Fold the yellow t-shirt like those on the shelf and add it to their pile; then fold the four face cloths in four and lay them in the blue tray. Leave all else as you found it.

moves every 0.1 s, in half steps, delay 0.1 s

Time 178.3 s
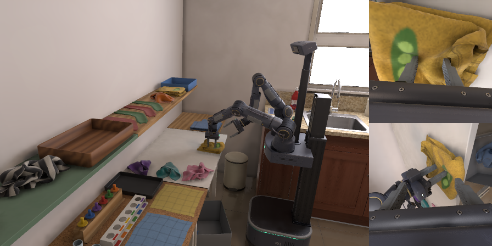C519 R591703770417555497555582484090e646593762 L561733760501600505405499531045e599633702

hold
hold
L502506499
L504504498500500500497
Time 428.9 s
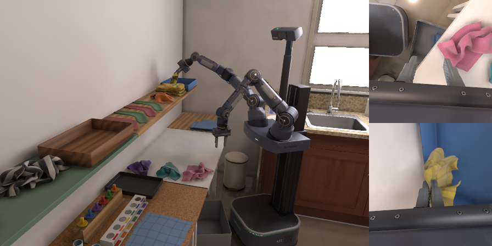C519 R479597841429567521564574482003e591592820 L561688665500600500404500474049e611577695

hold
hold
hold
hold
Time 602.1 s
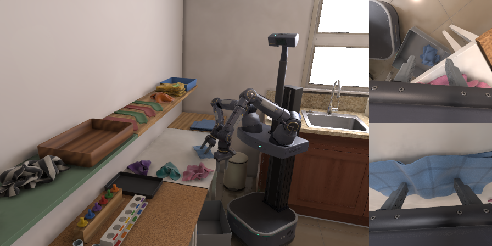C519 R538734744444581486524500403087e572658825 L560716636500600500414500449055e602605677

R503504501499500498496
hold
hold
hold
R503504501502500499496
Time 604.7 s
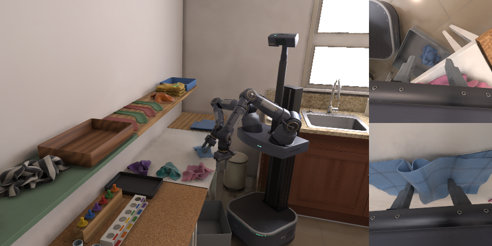C519 R538734744443581486524500403060e572658825 L560716636500600500414500449055e602605677

hold
R503504501501500497500
R503504501501500497495
hold
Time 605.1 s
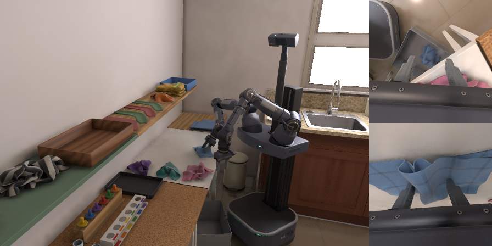C519 R538734744444582486524500403055e572658825 L560716636500600500414500449055e602605677

hold
hold
R503504501500500500496
hold
hold
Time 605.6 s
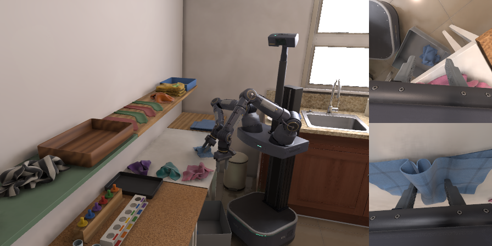C519 R538734744443581486524500403051e573658826 L560715636500600500414500449055e602605677

hold
R503504501502500499496
hold
hold
hold
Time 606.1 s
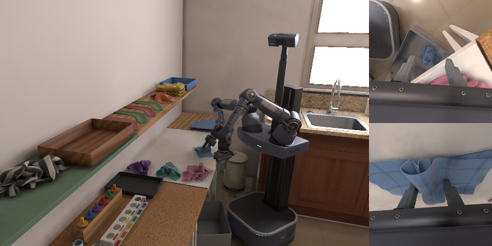C519 R538734744443581486524500403047e572658825 L560716636500600500414500449055e602605677

R503504501499502498496
hold
hold
R503504501502500499500
R503504501502500499496
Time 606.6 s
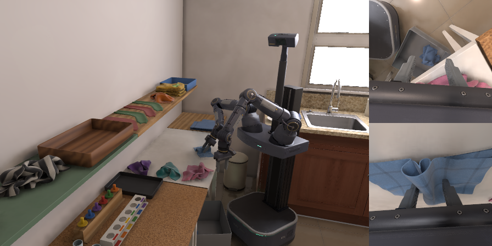C519 R538734744444581486524500403044e572658825 L560716636500600500414500449055e602605677

hold
hold
hold
R503504501500500500495
hold
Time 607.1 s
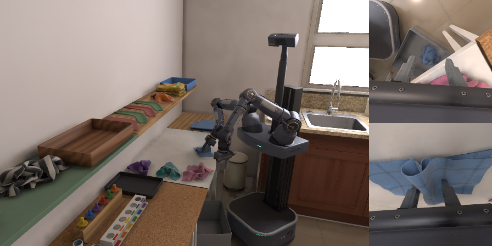C519 R538734744444581486524500403035e573658825 L560716636500600500414500449055e602605677

hold
hold
R503504501501500497496
hold
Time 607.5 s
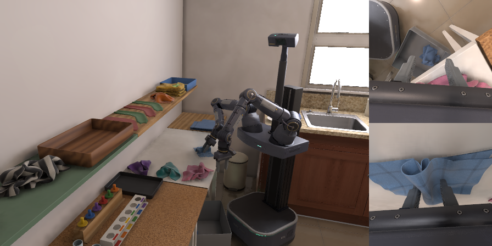C519 R538734744444581486524500403032e573658826 L560716636500600500414500449055e602605677

hold
R503504501500500500495
hold
hold
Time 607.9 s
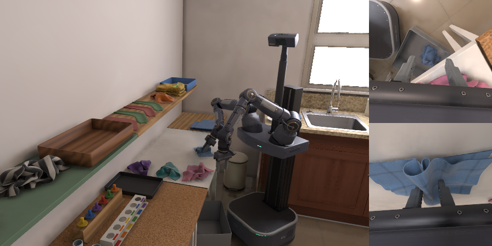C519 R538734744444581486525500403028e573658826 L560715636500600500414500449055e602605677

R502504499502502499496
hold
hold
R503504501499500498495
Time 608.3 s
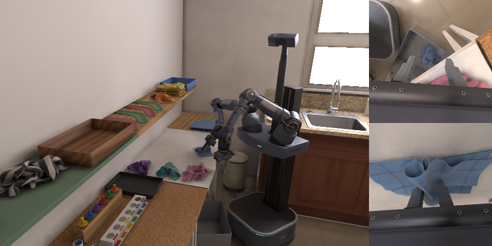C519 R537734744443581487524501403024e572658825 L560716636500600500414500449055e602605677

hold
R503504501
R503504501502500499495
hold
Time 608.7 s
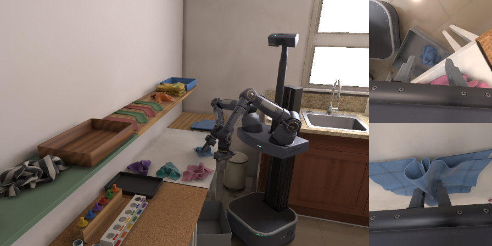C519 R537734744444581486524500403015e572658825 L560715636500600500414500449055e602605677

hold
R503504501500500500496
hold
hold
R503504501501500497493
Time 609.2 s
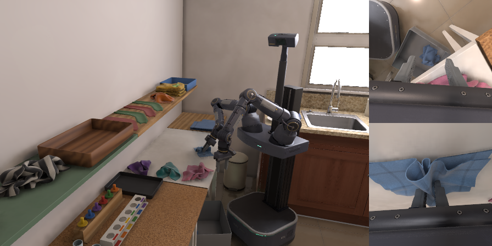C519 R537734744443581486524500403014e573658826 L560715636500600500414500449055e602605677

R503504501501500497493
R503506501501502497495
R503506501500502500495
R503506501500500500495
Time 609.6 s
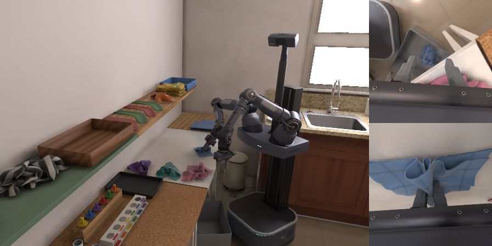C519 R538733744444581486524500403004e572658825 L560716636500600500414500449055e602605677

hold
hold
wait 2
R503502501 L502496499
R503492501e494484496 L502486499e499486498
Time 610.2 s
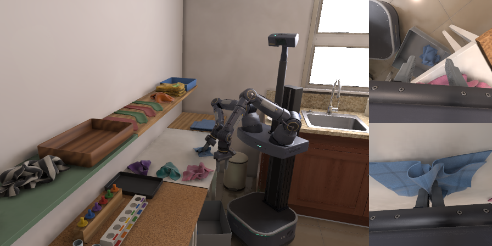C519 R537734744444581486524500403004e573658826 L560715636500600500414500449055e602605677

R503474501e494468496 L502468499e499470498
R503456501e497456497 L502454499e500458500
R503454501e500458500 L504456498e500458500
R502464499e499466498 L504466500e497466499
